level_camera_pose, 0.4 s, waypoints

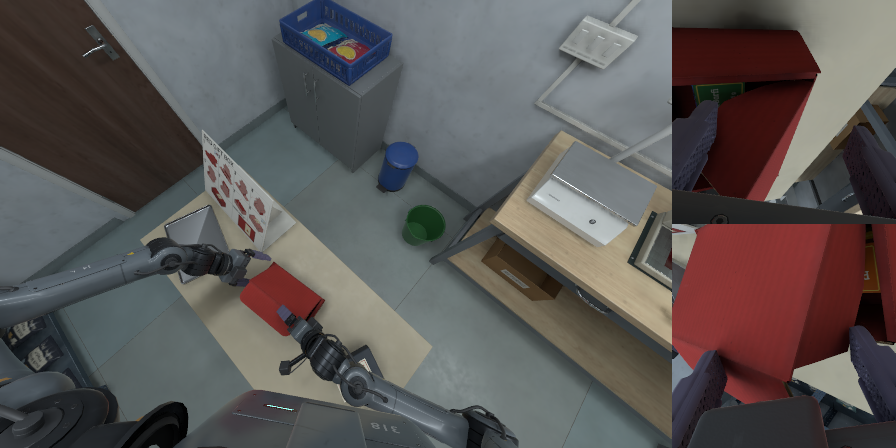R -138 761 -26, -57 72 39, 50 68 -54, 94. L -267 780 132, 52 85 2, 53 -34 78, 94. Base. Head 9 69. Camera 915, 0 93 36, 100 0 0
R466690243443572539550568446094 L433695283552585502553466578094 B500500500 E500500

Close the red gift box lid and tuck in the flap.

R469697238444573538550567445094 L423692284551586500553468578094
